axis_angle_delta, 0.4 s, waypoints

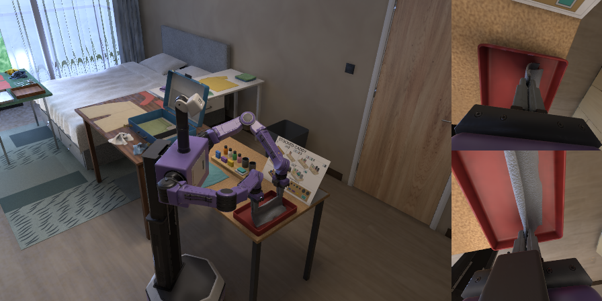R 433 56 922, 4 -3 -100, 84 -54 5, 8. L 547 230 922, 4 -3 -100, 84 -54 5, 7. Base. Camera 714 -1452 2207, -25 82 -51, 96 29 1

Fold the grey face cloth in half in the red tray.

right position: -2.1 1.2 -2.2; rotation: -0.55 -0.83 -0.01 5.0; gripper: 0.7
left position: -2.1 1.3 -2.3; rotation: -0.57 -0.82 -0.03 5.1; gripper: 0.7
base: 0.0 0.0 0.0
